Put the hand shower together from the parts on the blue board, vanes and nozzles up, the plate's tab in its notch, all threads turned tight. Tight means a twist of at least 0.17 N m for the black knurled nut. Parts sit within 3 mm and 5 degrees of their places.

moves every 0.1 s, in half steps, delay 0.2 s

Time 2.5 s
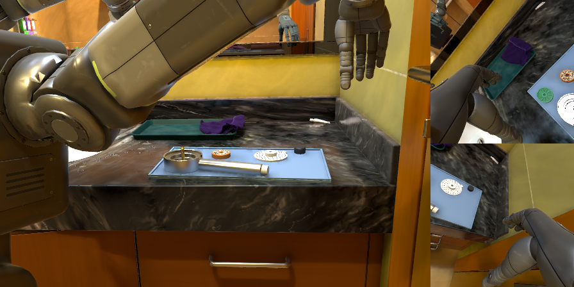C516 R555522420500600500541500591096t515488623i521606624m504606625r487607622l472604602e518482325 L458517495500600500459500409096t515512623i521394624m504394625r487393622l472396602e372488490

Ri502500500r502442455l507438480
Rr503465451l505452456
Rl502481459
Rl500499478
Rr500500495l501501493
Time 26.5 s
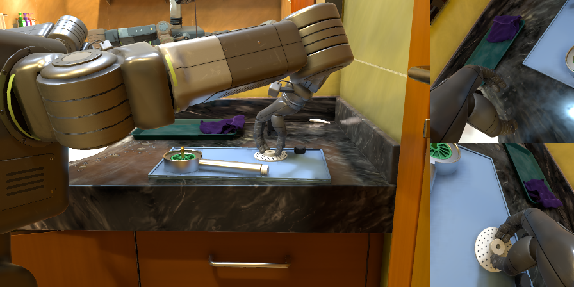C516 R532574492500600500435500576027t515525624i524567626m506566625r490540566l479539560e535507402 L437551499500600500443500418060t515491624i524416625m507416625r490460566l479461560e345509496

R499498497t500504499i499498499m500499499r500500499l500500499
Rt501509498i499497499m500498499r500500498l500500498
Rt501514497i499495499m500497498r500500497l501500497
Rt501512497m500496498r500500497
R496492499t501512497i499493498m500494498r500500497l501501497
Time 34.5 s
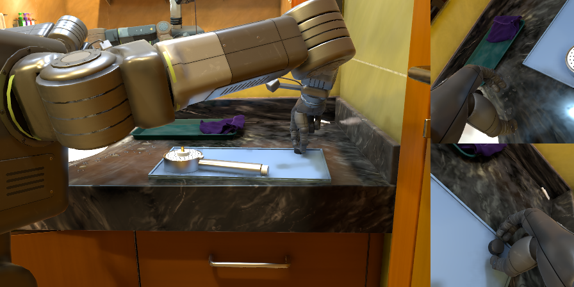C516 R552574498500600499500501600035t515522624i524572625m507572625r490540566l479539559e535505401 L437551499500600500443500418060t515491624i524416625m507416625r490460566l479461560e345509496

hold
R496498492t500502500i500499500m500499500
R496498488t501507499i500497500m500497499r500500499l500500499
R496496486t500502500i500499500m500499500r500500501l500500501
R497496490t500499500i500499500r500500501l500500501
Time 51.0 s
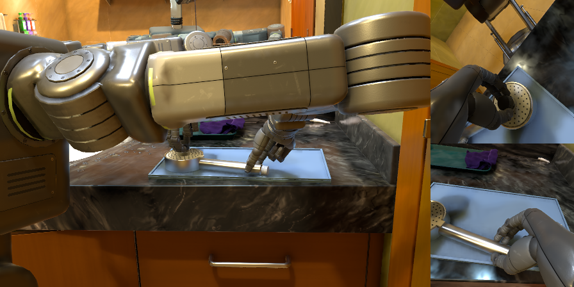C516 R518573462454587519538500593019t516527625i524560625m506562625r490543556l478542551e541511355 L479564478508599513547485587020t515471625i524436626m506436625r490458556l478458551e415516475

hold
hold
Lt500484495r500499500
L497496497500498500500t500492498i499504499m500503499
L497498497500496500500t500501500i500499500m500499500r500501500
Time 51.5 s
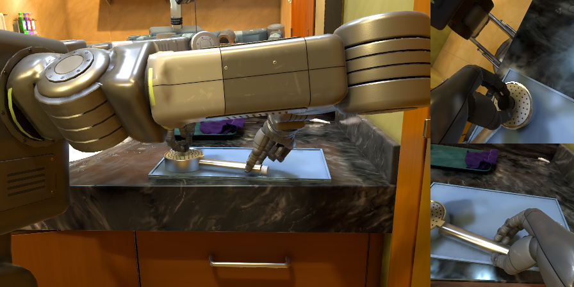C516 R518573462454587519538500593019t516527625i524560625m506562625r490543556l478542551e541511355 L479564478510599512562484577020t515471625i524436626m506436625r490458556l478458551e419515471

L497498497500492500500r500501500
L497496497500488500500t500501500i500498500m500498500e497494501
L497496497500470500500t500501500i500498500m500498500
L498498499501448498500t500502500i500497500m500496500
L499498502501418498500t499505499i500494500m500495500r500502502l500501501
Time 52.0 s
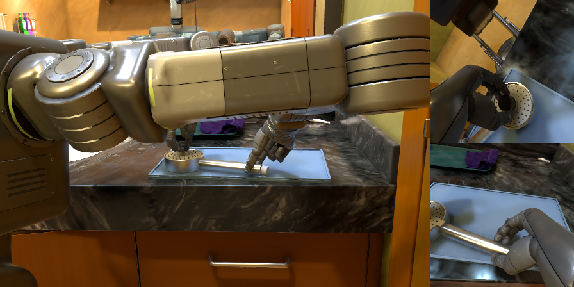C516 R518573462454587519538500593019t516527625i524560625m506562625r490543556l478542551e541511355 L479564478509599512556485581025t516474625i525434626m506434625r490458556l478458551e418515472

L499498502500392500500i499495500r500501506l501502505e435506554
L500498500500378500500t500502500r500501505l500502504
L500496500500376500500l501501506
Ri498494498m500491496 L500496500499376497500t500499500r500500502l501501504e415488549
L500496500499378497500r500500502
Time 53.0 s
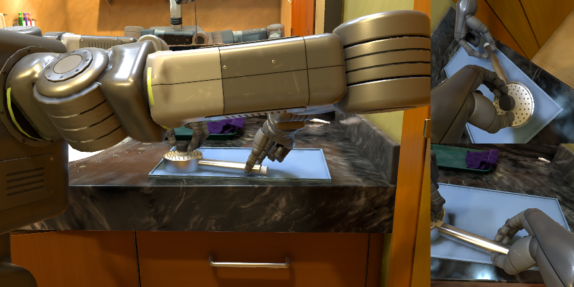C516 R517573462454587519538500593019t516527625i523560625m507562625r490543556l478542551e541511355 L479564478485599506406484531035t515478624i524428626m506429625r490460564l479461559e388508491

L498498499500402500500e519430470
L496498499500402500500
L497496501501396498500
L497498501500386500500e550476464
L497498501500378500500e557522482
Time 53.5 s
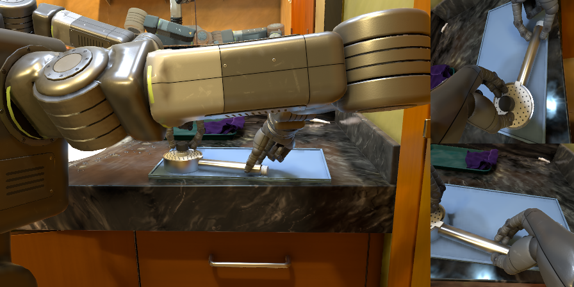C516 R517573462454587519538500593019t516527625i523560625m507562625r490543556l478542551e541510355 L479564478487599491421484441035t515478624i524428626m506429625r490460566l479461559e391488484

Re500502500 L498498499500376500500e556574498
L496498501500376500500e561610502
L494496500500374500500e562592485
L492500497498376499500
L495498496497374501500
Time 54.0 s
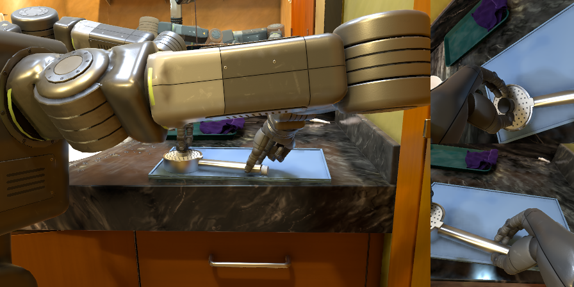C516 R517573462454587519538500593019t516527625i523560625m507562625r490543556l478542551e541511355 L479564478501599484503484401035t515478624i524428626m506429625r490460566l479461559e402499482

L496500494497388501500e555516456
L495500496499410502500
L494498498502442501500
L496498499500472500500
hold
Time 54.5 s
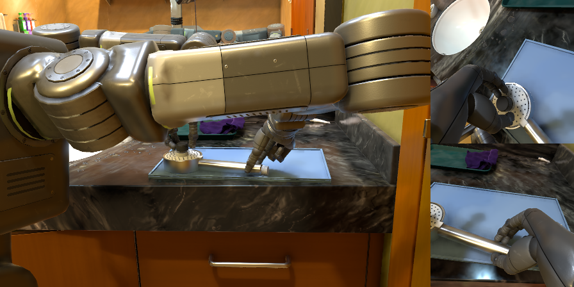C516 R517573462454587519538500593019t516527625i523560625m507562625r490543556l478542551e541510355 L479564478513599491582484445035t515478624i524428626m506429625r490460566l479461559e415508474

hold
Rt501516495i500495498m499491496
hold
hold
L493498496500502500500t500495500i500506500m500505500
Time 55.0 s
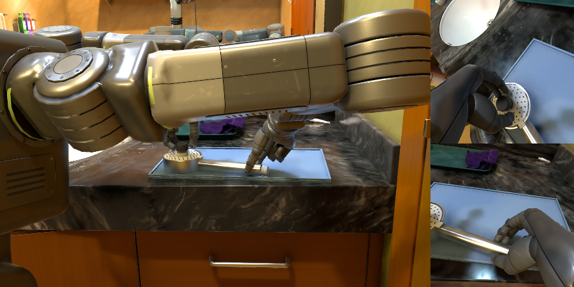C516 R517573462454587519538500593019t516527624i524560625m507562625r490543556l478542551e541510355 L479564478514599492585484450035t515478624i524428626m506429625r490460566l479461559e417509472

L490498492500504500500
L492498493500508500500i500507500m500505500
L497498497500512500500t500496500i500507500m500505500
L498498499500530500500t500501500i500502499m500505500
L498498499500550500500t500499500i500503499m500501500
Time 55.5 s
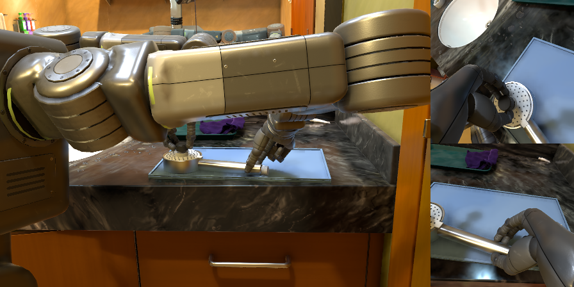C516 R517573462454587519538500593019t516527624i524560625m507562625r490543556l478542551e541510355 L478564477513599491583484446024t515474624i524435626m506435625r490460566l479461559e415508474

L498498499501578498500t500493498i499506498m500502498r500500499e471480524
L499498502501600498500t500488497i499508498m500504498r500500497l501500497
L500498500500612500500
L500496500500614500500i499508498r500500497e443508542
L501496498500614500500r500500497l500500498e438528544
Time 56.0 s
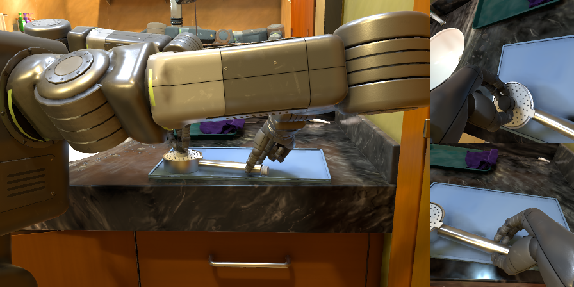C516 R518573462454587519538500593019t515527624i524559625m507562625r490543556l478542551e541511355 L478564477504599485528484405021t515473624i524436626m506437625r490460563l479461557e407505480

L501498498500614500500m500504498r500500497l500500498
L501498498500614500500t501489497r500500497l500499498
Rt503516496i499496499m499490496 L499496497500612500500r500500497l501499498
L499496497498614499500t502488497i498508498l500499498
L499498497498614499500r500499498l500499498
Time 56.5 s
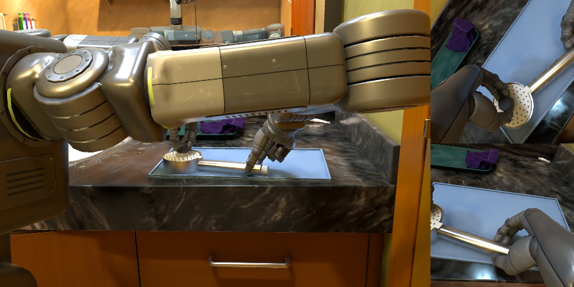C516 R517573462454587519538500593019t515527624i524560625m507562625r490543556l478542551e541511355 L478564477489599488435484426021t515473624i524436626m506437625r490460559l479460554e391510490

L498498499501608498500t501486496i498509497m500505498
L498496499501604498500t501485496i499510497l500499498
L496498499500604500500r499499499
L496498499500604500500t500485496
L497498497500606500500r500499499e534522486
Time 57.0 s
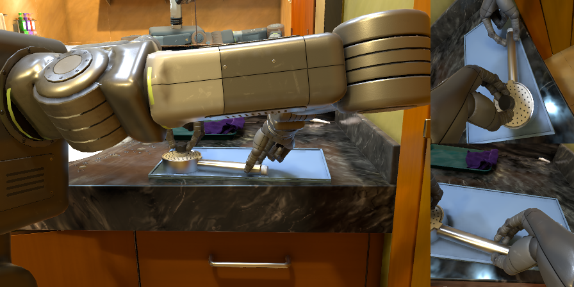C516 R517573462454587519537500593019t516527624i524560625m506562625r490543556l478542551e541511355 L478564477485599501401485502021t516472624i524436626m506437624r490459557l478459551e385517493

L494498498499610502500e547506480
L494498498499616502500
L494498498499616502500t501486496m500506498r499498499e574490464
L494498498499616502500e581472456
L494498498502614501500e581466449
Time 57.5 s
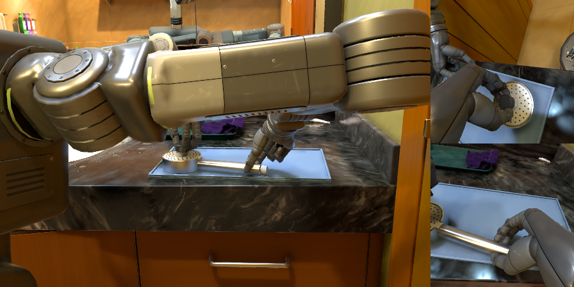C516 R517573462454587519537500593019t516527624i524560625m506562625r490543556l478542551e541511355 L478565477492599513446485583020t516472624i525436626m506436625r490458556l478458551e394522490

L494498498502616501500e580468441
L494498500500614500500
L494496500500602500500
L494496498500584500500e545488456
L496496499502554501500
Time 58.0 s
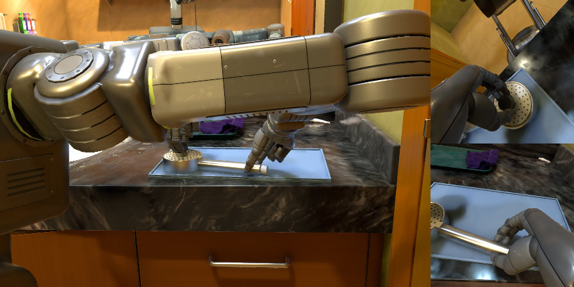C516 R517573462454587519537500593019t516527624i524560625m506562625r490543556l478542551e541511355 L478565477507599514540485590020t515472624i525436626m506437625r490457556l478458551e413515477

L496496499502524501500
hold
hold
Lt501489498i498507498m500503499
L496498499501496498500t500497500i499502500m500501500
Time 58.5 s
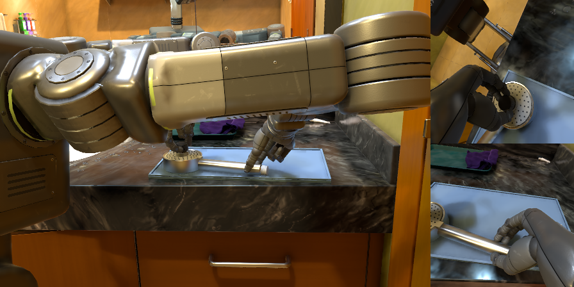C516 R517573462454587519537500593019t516527624i524560625m506562625r490543556l478542551e541511355 L478565477510599512567485573021t515472624i525437626m506437625r490457556l478458551e419514471

L496498499501492498500t500501500i500499500m500499500
L496498499500488500500i500499500m500499500
L498498499500472500500t501501500i500498500m500498500
L498498499500450500500t501502500i500497500m500497500
L498498499501418498500t500505500i500492500m500493500r500501502l500501501
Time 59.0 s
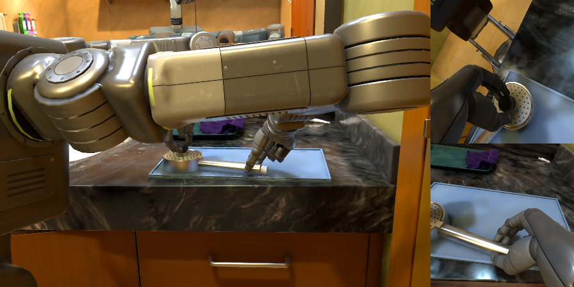C516 R517573462454587519538500593019t516527624i524560625m506562625r490543556l478542551e541511355 L478565477509599512562484577024t515475624i524435626m506436625r490457556l478458551e418514472

L500498500501392498500t500504500i500494500m500494500r500502504l500501504e437504554
L500498500498378499500t500502500r501503505l501502506
L500496500498376499500r500501506l500500504e418496554
L499498497499378497500l500500503
L499496497501380498500r500499503e421474539
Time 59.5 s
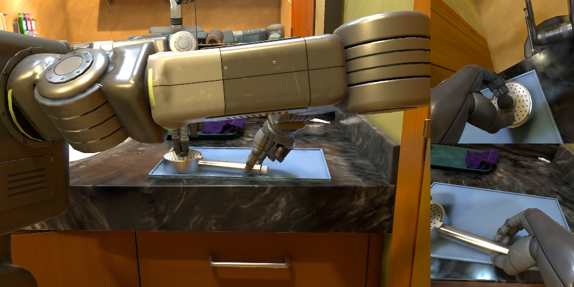C516 R517573462454587519537500593019t516527624i524560625m506562625r490543556l478542551e541511355 L478565477495599515473484595036t515479625i524428626m506428625r490460561l478460556e401515485

L501498498499382497500r500500502l500500502
L500496500499390497500r500500502e452436511
L498498499499394497500l501500501
L497496501500400500500r500501501
L498500499498402499500l501501501e503424478
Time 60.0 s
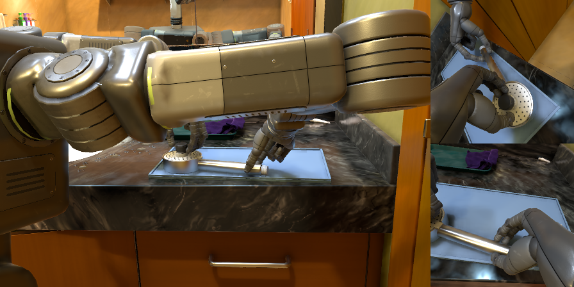C516 R517573462454587519537500593019t516527624i524560625m506562625r490543556l478542551e541510355 L478564477485599505405484528036t515479625i524428626m506428625r490459565l478460558e386503491

L499496502498404499500
L497496501500406500500
L497498501500400500500e541440455
L498498499500392500500e548464459
L498498499500382500500e551516481
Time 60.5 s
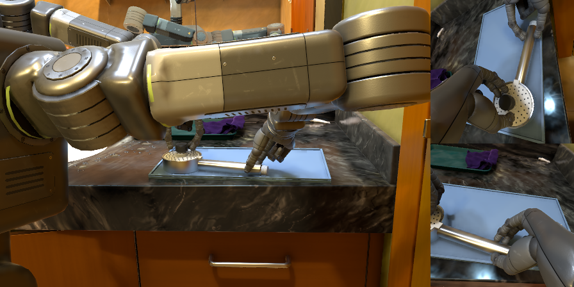C516 R517573462454587519537500593019t516527624i524560625m506562625r490543556l478542551e541510355 L478565477486599491417484447036t515479625i524428626m506428625r490460566l479461559e390486483

L497496501501378498500e550568502
L496498501500376500500e556604509
L494500500500376500500e564616499
L494502498497374501500
Rt501516496i499497499m499489495 L494498498497374501500
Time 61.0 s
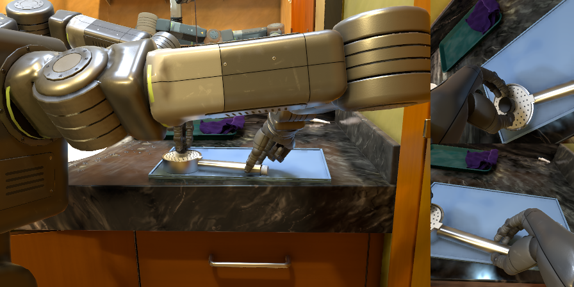C516 R517573462454587519537500593019t516527624i524560625m506562625r490543556l478542551e541511355 L478564477501599485504484401036t515479625i524428626m506428625r490460566l479461559e403501482

L495498496499386502500e555518457
L493500496499408502500
L495498496500438500500
L496498499500470500500
hold
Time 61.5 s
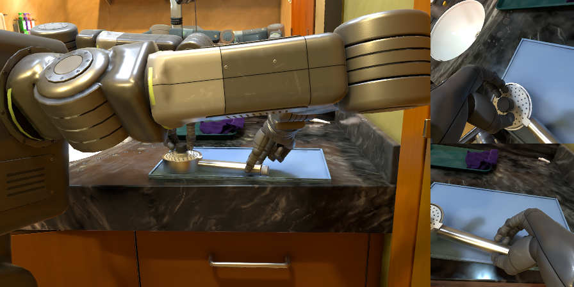C516 R517573462454587519537500593019t515527624i524560625m506562625r490543556l478542551e541511355 L478564477512599490577484438036t515479625i524428626m506428625r490460566l479461559e414507475

hold
hold
hold
hold
L499498497
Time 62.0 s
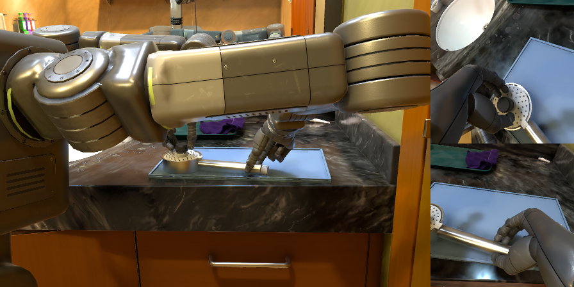C516 R517573462454587519537500593019t515527624i524560625m506562625r490543556l478542551e541511355 L478564477513599491582484444036t515479625i524428626m506428625r490460566l479461559e415508474

hold
hold
hold
L496498494t500494500i499507499m500505500
L495498490500504500500
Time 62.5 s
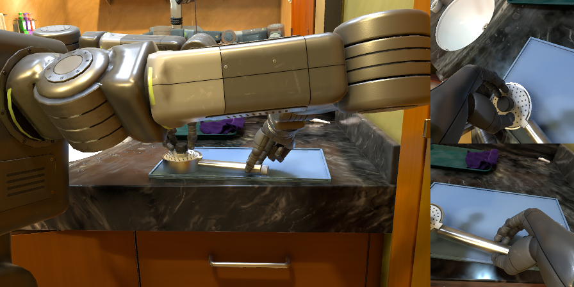C516 R517573462454587519537500593019t515527624i524560625m506562625r490543556l478542551e541511355 L478564477513599491581484444036t515479625i524428626m506428625r490460566l479461559e415508474

L496498492500508500500t500495500i500506500m500505500
L497498497500512500500t500495500i500499500m500505500
L498498499501528498500t500496500i500499500m500505500
L498498499501550498500t499500500m500505500
Rt503516495 L499498502500578500500t500496499i500505499m500502499e469478521
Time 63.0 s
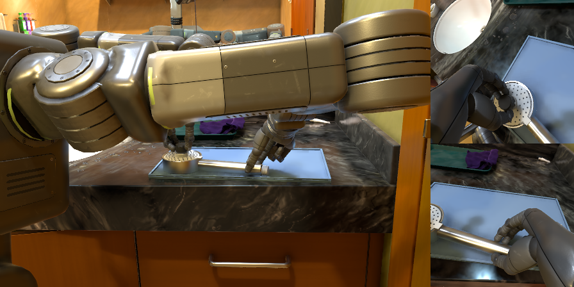C516 R517573462454587519537500593019t515527624i524560625m506562625r490543556l478542551e541511355 L478565475512599490577485438024t516472625i524432626m506435625r490460566l479461559e415508474

L500498500500602500500t500491497i499507499m500503498r500500497l500500497
L502498501500612500500i499506499m500502499e448500539
L501498498500614500500t501491498i499506499m500503499r500500497l501500497
L501498498498614499500t501491497i499507498m500504498r500500497l501499498e438532544
L501496498499614497500t502489497i499508498m500505498l501499498
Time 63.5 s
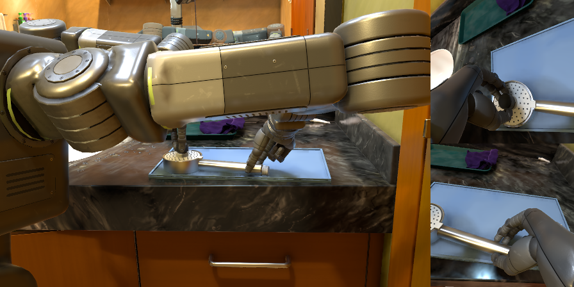C516 R518573462454587519538500593019t515527624i524560625m506562625r490543556l478542551e541511355 L478565476500599484501484401021t515470624i524433626m506436625r490460563l479461556e403506483

L501498498501614498500t502491497i499507498m501504498r500500497l500500498
L501496496501616498500t502490498l500500498
L502498494500614500500r500499497l500500498
L499496496500614500500m500503499l500499498
L499496496500610500500t502487497r500499498
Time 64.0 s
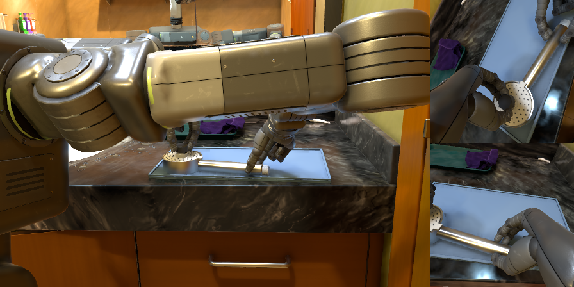C516 R518573462454587519537500593019t515527624i524559625m506562625r490543556l478542551e541511355 L478565476487599491417484447021t515471624i524434625m506437624r490460559l479460553e388513492

L499496496500606500500t502485495i499508498m500505498r500499498l500499499
L499496497501606498500l500499499e507528498
L497498497501608498500r499499499
L497498497500612500500r499498499e539520484
L497496497500614500500e555508476
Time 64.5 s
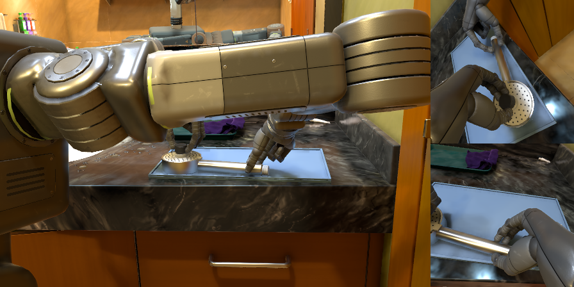C516 R517573462454587519537500593019t515527624i524560625m506562625r490543556l478542551e541511355 L478565476485599506408484536020t515470624i524434625m506437624r490459556l478458551e387521492

L495496496500614500500t501489497i499507498m500503499
L494498498500614500500t501491498e572484463
L494498498500616500500m500503499e577468454
L494496500503614499500e577466448
L494498500503614499500e574470443
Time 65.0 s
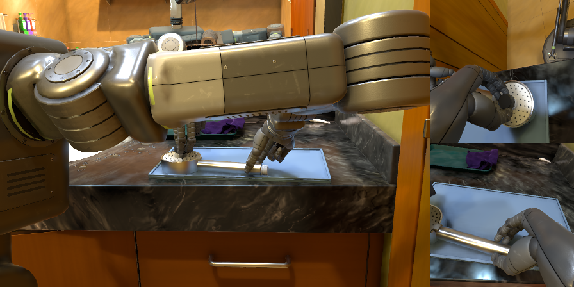C516 R517573462454587519537500593019t515527624i524560625m506562625r490543556l478542551e541511355 L478565476496599514472485595020t515471624i524433625m506437625r490457556l478458551e399521487

L493498502502614501500
L493496502500600500500
L495496502500580500500
L495498502502550501500
L496498501502522501500t502489497
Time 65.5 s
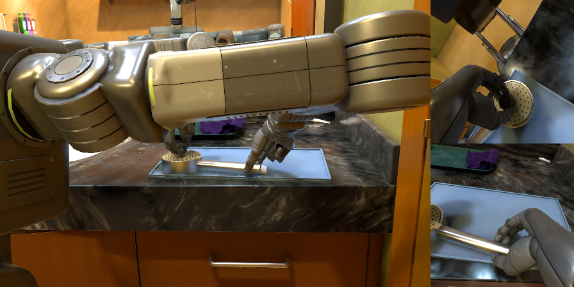C516 R517573462454587519537500593019t516527624i524560625m506562625r490543556l478542551e541511355 L478565475510599512560485578021t515471624i524433625m506437625r490457556l478458551e416515474

Lt502488497m500504499
Lt503486496i499508498m500505498
Lt503485496
Lt502490498i499505499m500503499
Lt500498500i500501500m500501500
